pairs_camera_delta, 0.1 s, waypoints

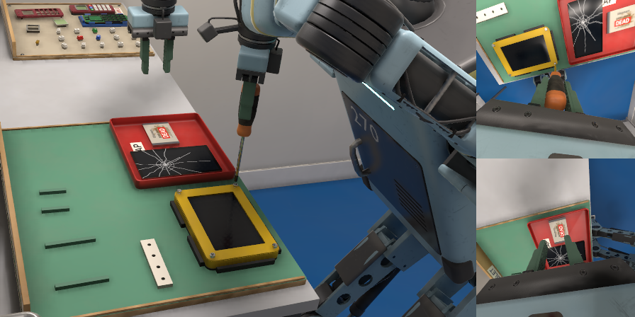R -168 -188 1326, -11 84 53, 93 -11 36, 34. L 15 -90 1134, -13 84 52, 11 -51 85, 29. Base. Camera 708, 13 -85 -52

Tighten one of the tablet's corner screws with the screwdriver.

R: position x=+0 y=-1 z=+1 | L: position x=-1 y=+0 z=+0 rotation rx=+1.9 ry=-14.0 rz=-8.9 grip=-29 | base forward=+0 left=+0 turn_left=+0.0
